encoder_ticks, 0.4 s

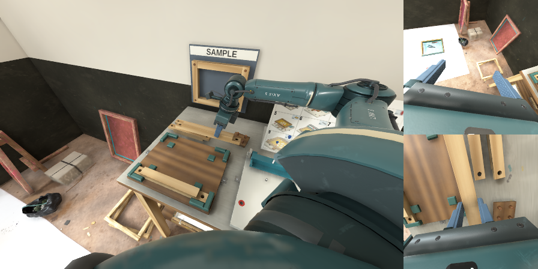R joints 82 82 -85 111 -94 75 0, 423 -388 115, 19 8 -98, 49 -87 3, 32. L joints -43 67 86 142 -99 89 28, 330 417 320, 75 11 -65, 7 -99 -9, 110. Torso joints 418. Base. Head -37 41. Camera 96 -51 504, 60 -45 -66, -60 -80 0
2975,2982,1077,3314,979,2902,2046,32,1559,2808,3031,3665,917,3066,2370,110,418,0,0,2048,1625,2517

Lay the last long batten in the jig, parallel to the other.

2930,2864,1046,3346,818,2885,2215,0,1560,2808,3031,3666,918,3067,2371,110,418,0,0,2048,1626,2517
